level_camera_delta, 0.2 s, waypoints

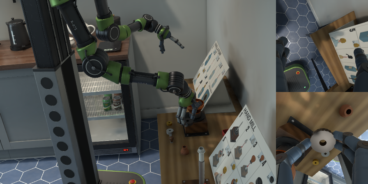R 148 853 1333, 0 100 -1, -74 0 -67, 41, tips 0 -29 145, 12 29 147, -12 30 147. L 142 746 2016, 41 91 10, 79 -30 -54, 126, tips 0 75 145, 12 -74 147, -12 -74 147. Base. Camera 974, -5 45 89, 99 10 0

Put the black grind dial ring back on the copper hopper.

R508457521500475502485t500516496i500487497m500486497 L500500500 B500500500
